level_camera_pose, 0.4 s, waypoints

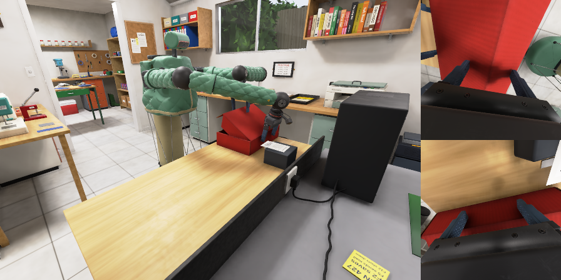R 312 406 989, -15 98 14, -68 0 -73, 110. L 176 289 1140, 6 100 -5, -73 8 68, 90. Base. Camera 468, -1 39 92, 100 2 0
R578601497485598514432500427110 L544572535506600495427508568090 B500500500

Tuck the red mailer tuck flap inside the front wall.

L545575534512599489427517567090
